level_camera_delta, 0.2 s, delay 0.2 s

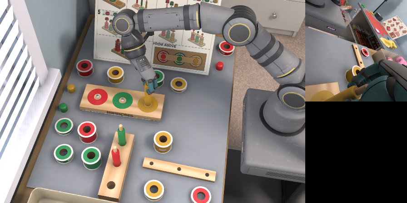R 2 953 705, 0 100 0, 50 0 -87, 15, tips 12 25 104, 20 53 105, 5 52 105. Base. Camera 1848, 1 83 56, 100 -2 0

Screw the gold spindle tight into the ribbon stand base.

R500499499500609500486t502514496i499493498m500493498 B500500500
